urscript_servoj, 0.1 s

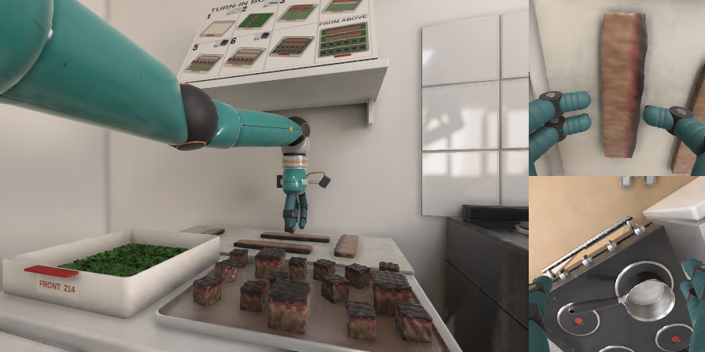R joints 133 76 -61 106 125 -115 -19, 389 -204 1169, 0 0 -100, 0 100 0, 126, tips 0 -75 146, 12 74 147, -12 74 147. L joints 94 60 -53 39 -102 95 -155, 642 458 876, 0 0 -100, -89 -46 0, 46, tips 0 32 129, 12 -31 131, -12 -31 130. Torso joints 405. Base. Head 46 0. Camera 161 65 1006, 70 72 0, 72 -70 0
servoj([2.3282, 1.3329, -1.0601, 1.8432, 2.1893, -2.0114, -0.3362]) # right
rq_move(0) # right
set_thumb([0.000, -0.075, 0.146]) # right
set_index([0.012, 0.074, 0.147]) # right
set_middle([-0.012, 0.074, 0.147]) # right
servoj([1.6486, 1.0525, -0.9188, 0.6737, -1.7735, 1.6522, -2.6980]) # left
rq_move(163) # left
set_thumb([0.000, 0.032, 0.129]) # left
set_index([0.012, -0.031, 0.131]) # left
set_middle([-0.012, -0.031, 0.130]) # left
set_torso([0.405])
set_base([0.000, 0.000, 0.0000])
set_head([0.8008, 0.0004])

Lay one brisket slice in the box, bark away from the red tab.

servoj([1.6190, 1.0728, -0.9116, 0.7301, -1.7640, 1.6455, -2.6686]) # left
set_thumb([0.000, 0.031, 0.130]) # left
set_index([0.012, -0.031, 0.130]) # left
set_middle([-0.012, -0.031, 0.131]) # left
set_base([0.000, 0.000, 0.0002])
set_head([0.8008, 0.0018])
